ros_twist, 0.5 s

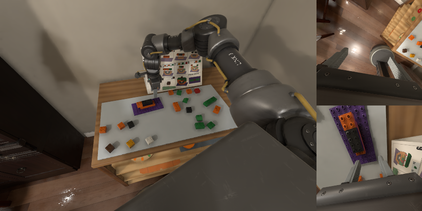R 604 -289 92, 0 0 -100, 97 -22 0, 48. L 495 405 375, 0 0 -100, 0 -100 0, 110. Base. Head -30 50. Camera 117 -39 619, 56 -32 -77, -50 -87 0

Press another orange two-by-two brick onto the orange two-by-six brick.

right_twist: {linear: {x: 0.011, y: -0.225, z: -0.051}, angular: {x: 0.00, y: 0.00, z: -0.07}}
right_gripper: {position: 0.048}
left_twist: {linear: {x: 0.000, y: 0.000, z: 0.000}, angular: {x: 0.00, y: 0.00, z: 0.00}}
left_gripper: {position: 0.110}
cmd_vel: {linear: {x: 0.000, y: 0.000}, angular: {z: 0.000}}
head: {pan: 0.00, tilt: 0.00}
